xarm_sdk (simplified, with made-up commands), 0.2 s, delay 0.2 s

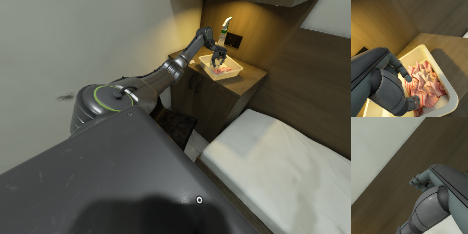R 670 -518 920, 65 76 -1, 75 -65 13, 114, tips 18 -13 147, 25 124 148, 5 125 149, -15 125 145, -33 123 122. L 881 477 918, 17 -5 -98, -93 33 -17, 20, tips 18 -29 147, 18 -82 149, 8 -52 88, -12 -48 78, -25 -46 71. Camera 105 56 1361, 40 46 -79, 76 -66 0
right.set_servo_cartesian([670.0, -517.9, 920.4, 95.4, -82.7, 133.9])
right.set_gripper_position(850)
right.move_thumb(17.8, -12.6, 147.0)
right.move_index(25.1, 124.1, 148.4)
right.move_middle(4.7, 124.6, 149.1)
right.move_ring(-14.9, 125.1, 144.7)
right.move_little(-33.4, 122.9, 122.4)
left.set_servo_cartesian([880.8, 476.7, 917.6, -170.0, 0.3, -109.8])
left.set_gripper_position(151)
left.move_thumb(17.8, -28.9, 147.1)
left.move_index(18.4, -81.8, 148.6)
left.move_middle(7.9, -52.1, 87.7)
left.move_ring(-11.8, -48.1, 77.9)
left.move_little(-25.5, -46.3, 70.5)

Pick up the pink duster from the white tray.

right.set_servo_cartesian([669.8, -517.8, 920.6, 94.9, -82.6, 134.5])
left.set_servo_cartesian([883.3, 476.4, 872.2, -179.8, 0.0, -113.6])
left.set_gripper_position(19)
left.move_thumb(19.7, -44.4, 144.4)
left.move_index(20.3, -65.5, 145.0)
left.move_middle(7.1, -51.9, 85.7)
left.move_ring(-11.8, -48.1, 75.6)
left.move_little(-24.6, -46.9, 68.7)
